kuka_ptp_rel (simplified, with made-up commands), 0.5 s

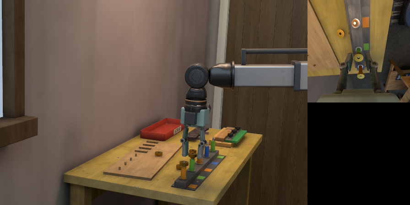R joints -13 87 145 145 0 -87 -74, 778 170 854, 0 0 -100, -100 5 0, 35. Torso joints 637. Camera 415 1450 1220, 35 -92 -17, -93 -37 4

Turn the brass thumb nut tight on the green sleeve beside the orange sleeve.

PTP_REL {A1 0.03, A2 0.00, A3 0.0, A4 0.0, A5 0.08, A6 0.03, A7 -59.95}
